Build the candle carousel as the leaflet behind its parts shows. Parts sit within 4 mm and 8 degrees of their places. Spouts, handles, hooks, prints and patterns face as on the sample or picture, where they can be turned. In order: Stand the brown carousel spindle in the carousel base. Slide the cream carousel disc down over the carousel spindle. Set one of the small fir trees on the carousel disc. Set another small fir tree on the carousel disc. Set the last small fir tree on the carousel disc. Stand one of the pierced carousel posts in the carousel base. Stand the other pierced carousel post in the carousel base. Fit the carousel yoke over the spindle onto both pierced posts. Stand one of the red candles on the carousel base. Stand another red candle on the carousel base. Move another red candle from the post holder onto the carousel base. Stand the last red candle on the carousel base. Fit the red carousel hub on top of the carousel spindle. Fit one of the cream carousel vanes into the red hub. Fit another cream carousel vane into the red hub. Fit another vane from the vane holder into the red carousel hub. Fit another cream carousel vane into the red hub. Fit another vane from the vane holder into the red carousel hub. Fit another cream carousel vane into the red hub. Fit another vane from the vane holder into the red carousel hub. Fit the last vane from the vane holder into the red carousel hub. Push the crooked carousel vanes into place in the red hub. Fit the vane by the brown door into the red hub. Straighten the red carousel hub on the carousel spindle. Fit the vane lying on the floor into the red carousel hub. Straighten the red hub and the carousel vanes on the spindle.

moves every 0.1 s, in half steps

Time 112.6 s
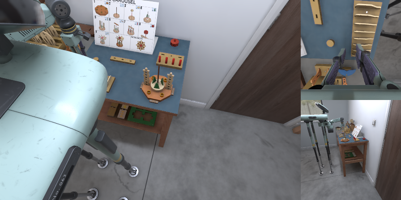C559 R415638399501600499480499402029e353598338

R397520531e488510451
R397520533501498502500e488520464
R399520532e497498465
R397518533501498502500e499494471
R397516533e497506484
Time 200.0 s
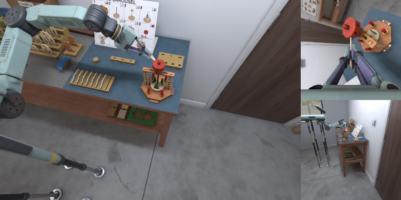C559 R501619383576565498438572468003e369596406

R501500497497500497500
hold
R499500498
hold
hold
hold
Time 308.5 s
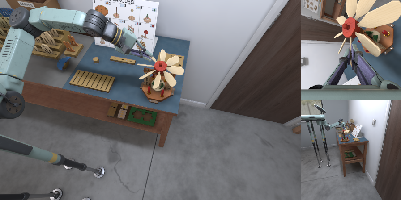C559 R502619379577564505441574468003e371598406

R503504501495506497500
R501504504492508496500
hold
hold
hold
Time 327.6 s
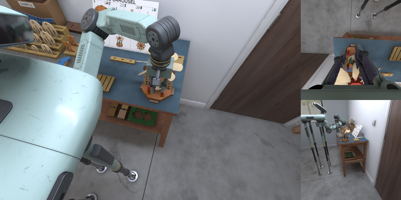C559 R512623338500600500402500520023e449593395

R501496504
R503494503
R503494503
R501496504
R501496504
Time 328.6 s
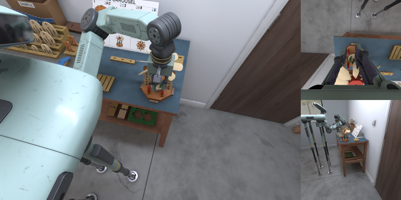C559 R513622340500600500402500520023e449593395

R494488483
R481478479502504499500
R470474485500510500500
R464478499500520500500
R466488513500530500500e473508507
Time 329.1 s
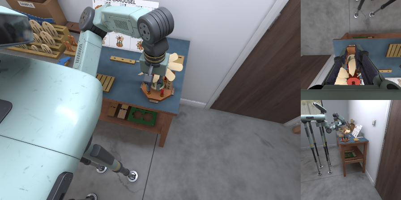C559 R507616337501600500405501530023e448591395

R467492521501536502500e459500505
R467492521501536502500e454494502
R467492521500536500500e454498502
R469492522500536500500e454500502
R468492523501536502500e454498500
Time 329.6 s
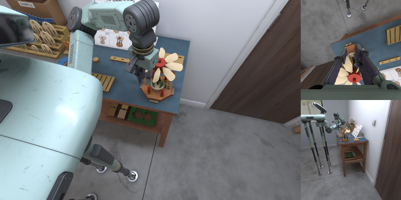C559 R498614343501600500420500560023e436591396

R467492521501534502500e456500500
R467492521500536500500e455500498
R469494521500534500500e455502498
R470502518501530502500e458500495
R473510515501524502500e456500493
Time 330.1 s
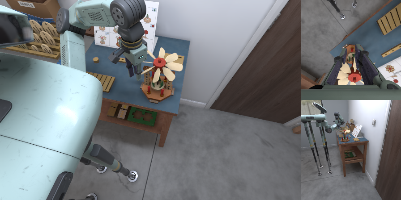C559 R490614348500600500441500581023e425592395

R483516512500514500500e462500493
R494518506500506500500e473498494
R499516503e486498496
R500508500
hold
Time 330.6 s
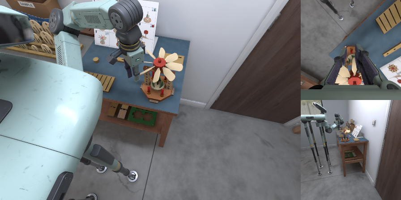C559 R488617349500600500445500584023e418591394

hold
R500500500
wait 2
R500508500
R500516500
R502526499
R502532499e486500496
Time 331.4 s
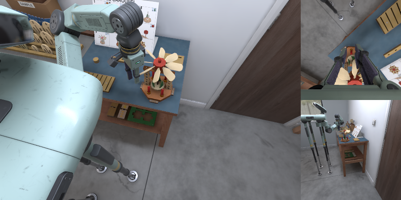C559 R488621349500600500445500584023e418593395

R505528503e480490492
R506518504e482486491
R508504504e494488494
R505496503
R504492501
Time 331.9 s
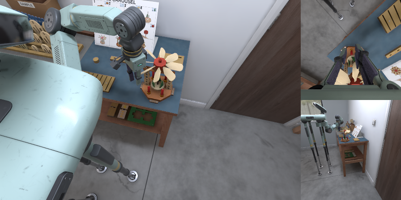C559 R490623350500600500445500583023e415591393

R504492501
R504492501
R504494501
R504496501
R503496503
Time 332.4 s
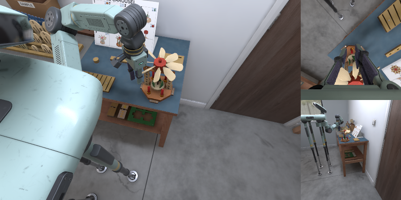C559 R491622350500600500445500584023e417590393

R503496503
R503498503
hold
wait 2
R494494494
R485486492
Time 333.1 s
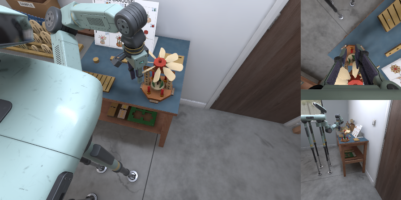C559 R491621350500600500445500583023e417589393

R473478500500496500500
R467474515500490500500
R476478529498480501500
R486486540498470501500
R493492544501466502500
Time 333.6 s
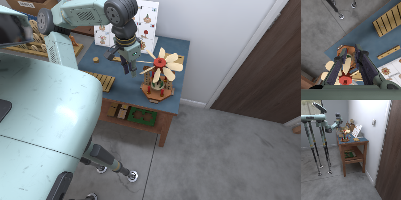C559 R485616355500600500434501575023e409589390

R494492546501464502500e467486481
R493492544500464500500
R493492544502464499500
R493492544502464499500
R493492544500464500500
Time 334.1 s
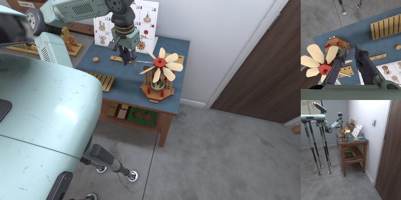C559 R483614367500600500414500550023e402587386

R494492546500464500500
R493494544500464500500
R495500542502470499500
R495510535502476499500
R497518524500486500500
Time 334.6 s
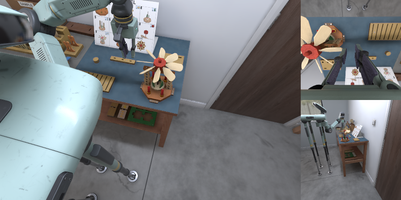C559 R481613378500600500403500524023e398586383

R499520511
R499514503
R498508501
R500502500
hold
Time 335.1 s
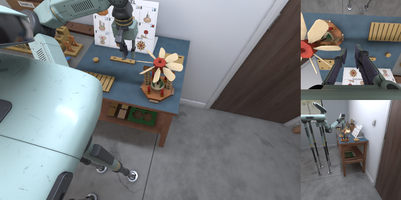C559 R481616379500600500402500521023e397587384

hold
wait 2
R500506500e496496495
R501514497
R501524497
R502530499
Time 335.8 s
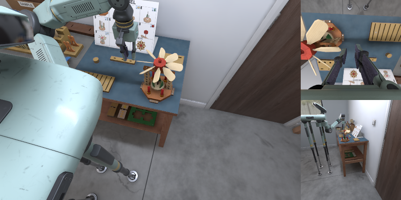C559 R482619379500600500402500521023e396587384

R506526498
R508516498
R508504498
R505496496
R505492496
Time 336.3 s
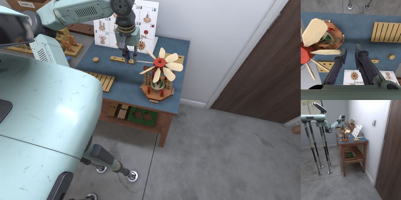C559 R483622378500600500402500521023e397588385

R504494499
R504496499
R504498499
hold
hold
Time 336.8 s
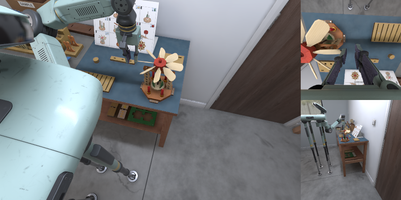C559 R484621378500600500402500521023e398588385

hold
R496502506
R494504513
R499508521
R504512526
R512514525
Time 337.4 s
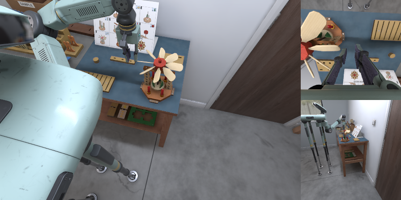C559 R484623382500600499402500521023e398589385

R517512520
R521508508
R523504499
R522502495
R518502496
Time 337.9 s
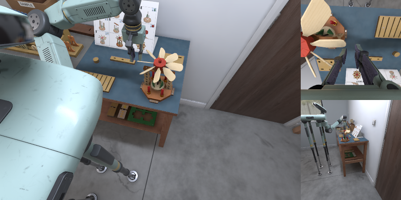C559 R489625384500600499402500521023e402589388

R509502495502496499500
R502500493502494499500
R497498490500492500500
R494500489500488500500
R494500487500484500500
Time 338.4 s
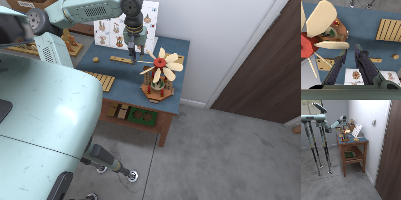C559 R489625382500600500401500515023e402588387

R494500481500480500500
R495500477500476500500
R493500473500470500500
R493500466500464500500e494494494
R494500462498462501500e497498499
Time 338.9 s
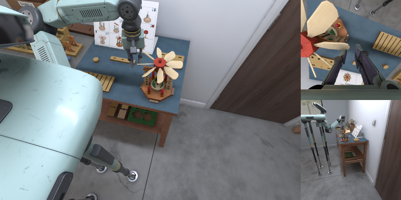C559 R488625375500600501400500491023e400584384

R498500463498462501500e499496498
R500500462500460500500e505498503
R504500461500460500500e511502507
R507500462499460498500e516504510
R509500463499460498500e518502509
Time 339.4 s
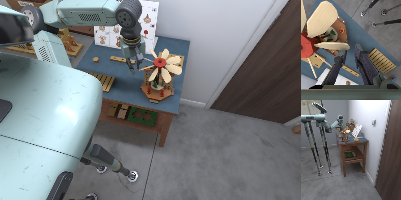C559 R488625365500600501410500456023e402584385

R511500463498460501500e525502511
R514500464498460501500e528498510
R517500467500460500500e531498511
R519500469500460500500e533494510
R523500467500460500500e540500514
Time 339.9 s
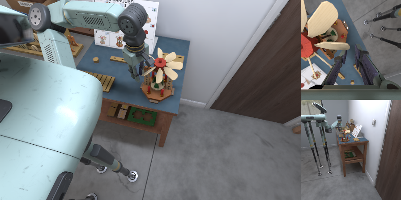C559 R492625356500600500432500427023e410583387

R524500469500460500500e546508519
R525500473500460500500e542502514
R527500474499460498500e544502511
R530500476499460498500e549508514
R533500479498460501500e550506513
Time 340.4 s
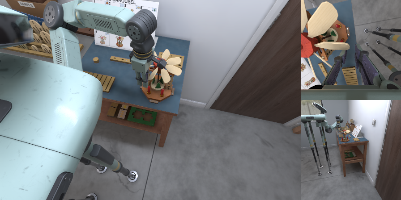C559 R499625349500600501462501407023e422584391

R534500481498460501500e549502509
R534500483500462500500e545500504
R535500485499460498500e545504504
R536500488499460498500e545506504
R537500492500460500500e539494498
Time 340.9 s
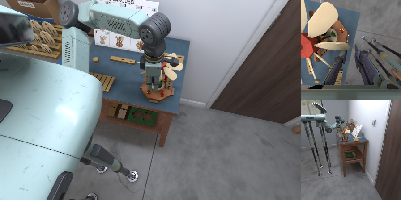C559 R508625344500600500498500400023e434585392

R538500494500460500500e541498497
R539500496502460499500e540502500
R537500498501462497500e544514505
R539500502499460498500e538508500
R537500505500460500500e527494493
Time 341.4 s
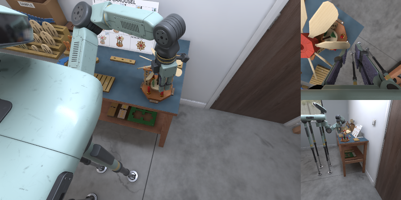C559 R518625344500600500534500406023e445585392

R536500507500460500500e528498495
R537500509500462500500e532510500
R536502514500462500500e527504498
R535500516502460499500e516488491
R533498517501460497500e518500496
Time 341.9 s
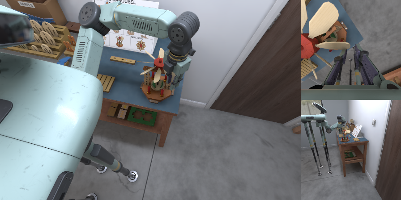C559 R528625347499600500565500424023e452585391

R533498519499460498500e524514503
R531502524500462500500e519510500
R529502526500460500500e511494494
R527500525502462499500e506488492
R523498526502464499500
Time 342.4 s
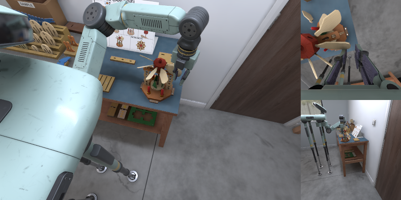C559 R536625353500600500588500452023e456585390

R519500525500466500500
R516500522499470498500e507508502
R513500521501476497500e511524509
R510500518500482500500e511520507
R508500512500486500500e505506503
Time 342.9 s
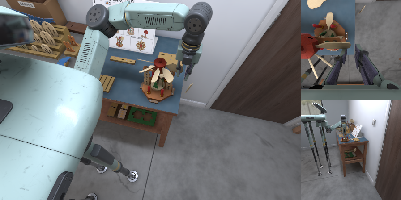C559 R540625359500600500597500475023e458587390

R504500507500490500500
R502500506502492499500
R501500504
hold
hold
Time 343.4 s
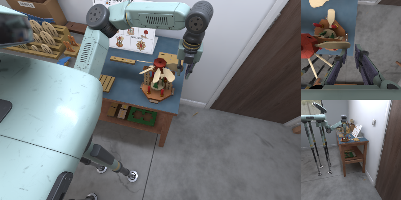C559 R541625360500600501598500481023e459587390

hold
hold
hold
hold
hold
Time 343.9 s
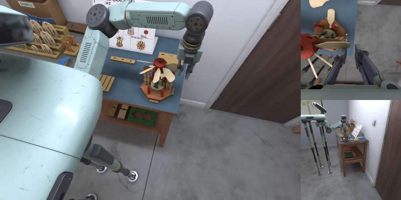C559 R541625360500600501598500481023e459586390

hold
hold
hold
hold
hold
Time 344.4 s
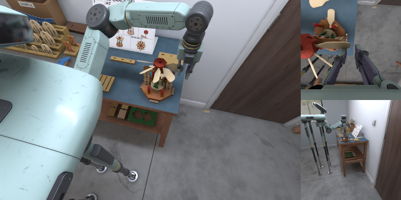C559 R541625360500600501598500481023e459586390

hold
R501498497
R504498492
R514498491
R525500494
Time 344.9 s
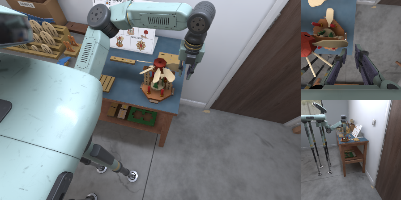C559 R543625359500600501598500481023e460586390

R531500498
R528498503
R519498513
R511498522
R505498523
